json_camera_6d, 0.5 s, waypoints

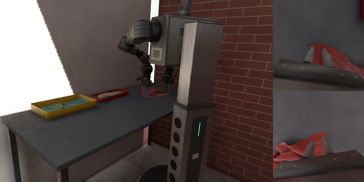R 280 -10 1731, -4 97 25, 65 21 -72, 28. L 78 21 1617, -4 97 25, -36 -25 90, 28. Base. Camera 448, 4 -97 -25
{"right": {"position": [0.280, -0.010, 1.731], "rotation": [0.755, -0.133, 0.642, 0.655, 0.215, -0.725], "gripper": 0.028}, "left": {"position": [0.078, 0.021, 1.617], "rotation": [-0.930, 0.053, -0.363, -0.365, -0.246, 0.898], "gripper": 0.028}, "base": [0.000, 0.000, 0.000]}

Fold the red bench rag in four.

{"right": {"position": [0.284, 0.016, 1.739], "rotation": [0.734, -0.140, 0.665, 0.678, 0.211, -0.704], "gripper": 0.028}, "left": {"position": [0.077, 0.036, 1.623], "rotation": [-0.930, 0.056, -0.363, -0.365, -0.247, 0.898], "gripper": 0.028}, "base": [0.000, 0.000, 0.000]}
